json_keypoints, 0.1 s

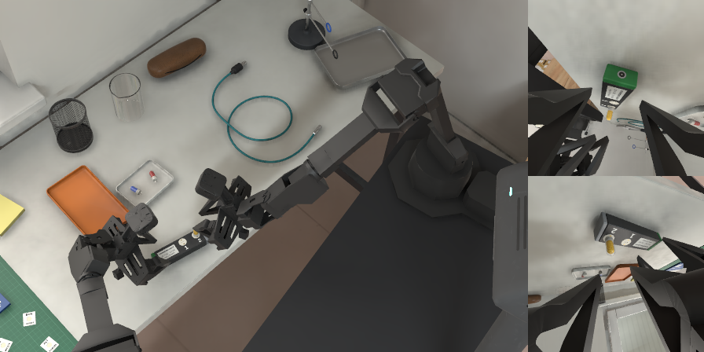R 393 -47 86, 70 23 -67, -31 95 1, 36. L 433 39 39, -28 -65 -71, 93 -38 -2, 58. Camera -145 539 1461, 30 -46 -84, -82 -57 2
{"right": {"points": [308.7, -74.6, 167.0, 401.4, -73.0, 85.9, 384.4, -20.1, 86.6]}, "left": {"points": [466.6, 116.0, 124.0, 469.7, 23.8, 37.8, 397.2, 53.4, 39.2]}}

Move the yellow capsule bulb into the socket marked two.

{"right": {"points": [295.0, -79.0, 189.6, 387.7, -77.5, 108.5, 370.7, -24.6, 109.2]}, "left": {"points": [468.7, 123.1, 150.7, 472.1, 30.7, 64.8, 399.6, 60.3, 65.7]}}
